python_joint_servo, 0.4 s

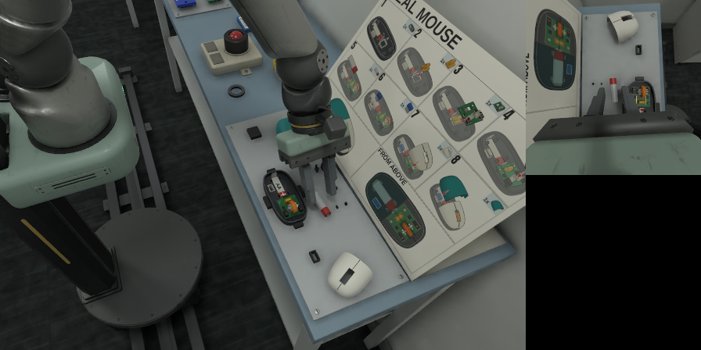R joints 45 31 18 121 -72 35 -60, 419 -320 36, 2 -48 -87, -100 -5 0, 30. Torso joints 487. Camera 188 -604 558, 23 55 -80, 92 -38 1
arm.servo_j([0.778, 0.533, 0.312, 2.111, -1.257, 0.610, -1.045])
arm.gripper.move(0.030)
torso.move(0.487)

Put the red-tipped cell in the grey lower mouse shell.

arm.servo_j([0.761, 0.560, 0.288, 2.121, -1.323, 0.582, -0.993])
arm.gripper.move(0.020)
